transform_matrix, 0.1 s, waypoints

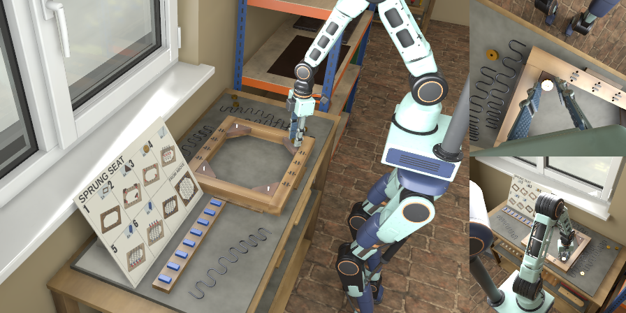R 412 33 80, 1 0 -100, -65 76 -1, 35. Base. Camera 125 1468 1070, 27 -75 -60, -93 -38 5
matrix: -0.759 -0.651 0.007 0.412 -0.651 0.759 0.000 0.033 -0.005 -0.005 -1.000 0.080; gripper: 0.035
base: 0.000 0.000 0.000

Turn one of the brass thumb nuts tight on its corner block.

matrix: 0.014 -1.000 0.003 0.413 -1.000 -0.014 0.002 0.033 -0.001 -0.003 -1.000 0.080
